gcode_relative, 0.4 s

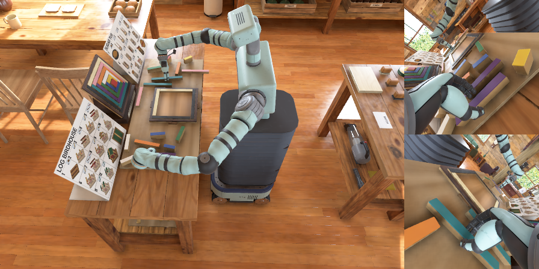R 524 -303 832, 0 0 -100, -13 99 0, 17, tips 13 22 105, 18 52 105, 4 52 106. L 525 330 855, 0 0 -100, 0 100 0, 30, tips 12 -18 105, 17 -60 105, 3 -61 105. Base. Camera 256 1052 2048, 2 -60 -80, -100 -3 -1

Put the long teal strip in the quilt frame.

T1 G91 G1 X-1.7 Y1.7 Z10.1 A0.0 B0.0 C-0.5 S0.0
T1 M100 (thumb) 0.8 18.8 -4.7
T1 M100 (index) -1.0 -7.2 -2.5
T1 M100 (middle) 0.0 -7.5 -1.8
T2 G91 G1 X0.0 Y0.0 Z0.0 A0.0 B0.0 C0.0 S30.7
